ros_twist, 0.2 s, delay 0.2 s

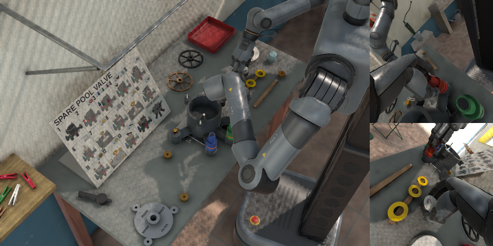R 376 -218 36, 0 0 -100, 23 97 0, 46, tips 17 14 124, 26 77 125, 6 76 125, -13 40 66. L 325 24 99, -2 -6 -100, 42 90 -6, 36, tips 16 -20 123, 26 -73 125, 6 -72 124, -13 -42 61. Camera 127 1063 1407, 22 -55 -80, -93 -37 0

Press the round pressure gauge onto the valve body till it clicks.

right_twist: {linear: {x: 0.000, y: 0.000, z: 0.000}, angular: {x: 0.00, y: 0.00, z: 0.00}}
right_gripper: {position: 0.028}
right_thumb: {thumb_x: 0.007, thumb_y: 0.092, thumb_z: -0.017}
right_index: {index_x: -0.004, index_y: -0.029, index_z: -0.007}
right_middle: {middle_x: 0.000, middle_y: -0.039, middle_z: -0.012}
right_ring: {ring_x: 0.001, ring_y: -0.001, ring_z: -0.011}
left_twist: {linear: {x: 0.000, y: 0.000, z: 0.000}, angular: {x: 0.00, y: 0.00, z: 0.00}}
left_gripper: {position: 0.037}
left_thumb: {thumb_x: 0.000, thumb_y: 0.000, thumb_z: 0.000}
left_index: {index_x: 0.000, index_y: 0.000, index_z: 0.000}
left_middle: {middle_x: 0.000, middle_y: 0.000, middle_z: 0.000}
left_ring: {ring_x: 0.000, ring_y: 0.000, ring_z: 0.000}
